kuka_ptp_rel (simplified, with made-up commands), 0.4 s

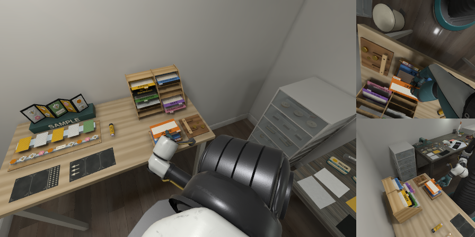R joints -19 11 120 -21 -74 -128, 342 -405 95, 69 -69 -22, -15 15 -98, 0, tips 15 40 124, 24 52 125, 6 53 125, -10 43 56, -22 42 51. Torso joints 459. Base. Head -55 48. Camera 35 -69 710, 39 -55 -74, -82 -58 0

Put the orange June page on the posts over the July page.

PTP_REL {A1 -0.13, A2 -0.43, A3 -1.82, A4 -0.55, A5 1.88, A6 0.57}
